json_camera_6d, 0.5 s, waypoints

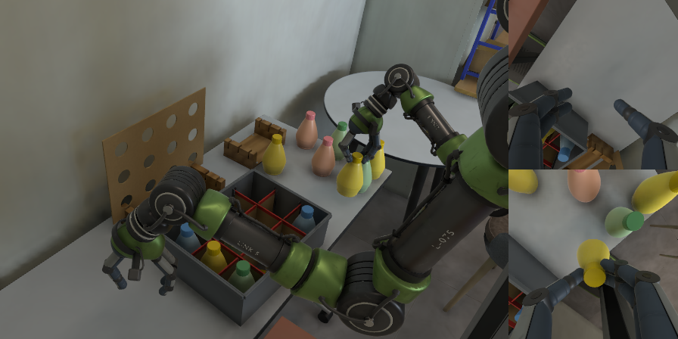R 278 -34 1256, -8 78 61, 96 -10 26, 21, tips 0 -19 144, 12 18 146, -12 18 146. L -208 212 860, -8 78 62, -100 -5 -7, 60, tips 0 39 146, 12 -38 147, -12 -38 146. Base. Camera 898, 8 -78 -62
{"right": {"position": [0.278, -0.034, 1.256], "rotation": [-0.269, -0.612, 0.744, 0.959, -0.103, 0.262], "gripper": 0.021, "thumb": [0.000, -0.019, 0.144], "index": [0.012, 0.018, 0.146], "middle": [-0.012, 0.018, 0.146]}, "left": {"position": [-0.208, 0.212, 0.860], "rotation": [0.022, 0.619, -0.785, -0.997, -0.048, -0.065], "gripper": 0.060, "thumb": [0.000, 0.039, 0.146], "index": [0.012, -0.038, 0.147], "middle": [-0.012, -0.038, 0.146]}, "base": [0.000, 0.000, 0.000]}

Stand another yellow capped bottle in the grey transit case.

{"right": {"position": [0.234, -0.077, 1.140], "rotation": [-0.404, -0.589, 0.699, 0.911, -0.194, 0.363], "gripper": 0.006, "thumb": [0.000, -0.009, 0.141], "index": [0.012, 0.009, 0.143], "middle": [-0.012, 0.010, 0.143]}, "left": {"position": [-0.208, 0.212, 0.860], "rotation": [0.022, 0.619, -0.785, -0.997, -0.047, -0.065], "gripper": 0.060, "thumb": [0.000, 0.039, 0.146], "index": [0.012, -0.038, 0.147], "middle": [-0.012, -0.038, 0.147]}, "base": [0.000, 0.000, 0.000]}
